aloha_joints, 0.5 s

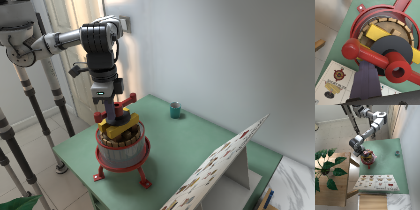R joints -34 102 81 91 78 99 94, 763 -118 285, 0 0 -100, -46 89 0, 0. Torso joints 645. Base. Camera 1121 -492 646, -40 73 -55, 89 46 -2
[-0.596, 1.780, 1.408, 1.593, 1.360, 1.722, 1.637, 0.00, 0.645, 0.000, 0.000, 0.000]

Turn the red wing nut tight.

[-0.603, 1.780, 1.404, 1.616, 1.352, 1.723, 1.620, 0.00, 0.645, 0.000, 0.000, 0.000]
